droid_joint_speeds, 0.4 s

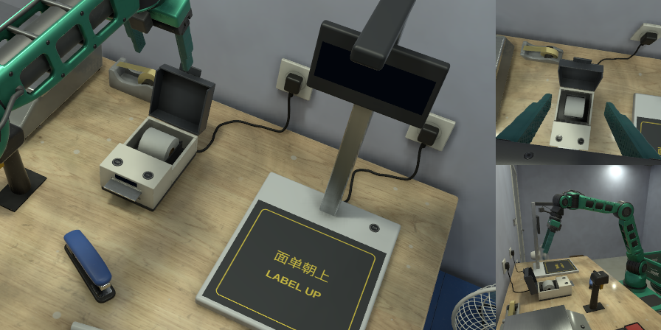R joints -19 20 -30 69 -35 67 -152, 942 -20 290, 36 0 -93, 0 -100 0, 90. Camera 106 -470 1007, 66 20 -72, 40 -91 12

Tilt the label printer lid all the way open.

done
